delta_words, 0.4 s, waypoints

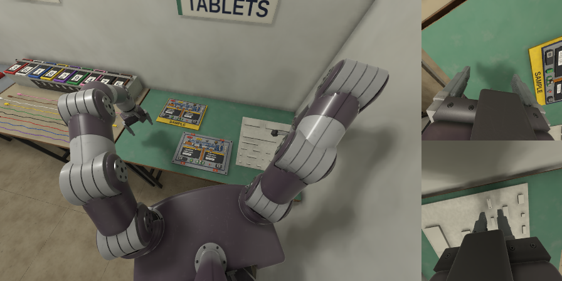R 387 668 339, 18 98 -4, -24 0 -97, 26. L -363 636 472, 0 100 1, 75 -1 67, 94. Base. Camera 723, 0 85 52, 100 0 0

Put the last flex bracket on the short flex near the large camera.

R right 25 down 8 near 2 tipright 1 L right 0 B500500501
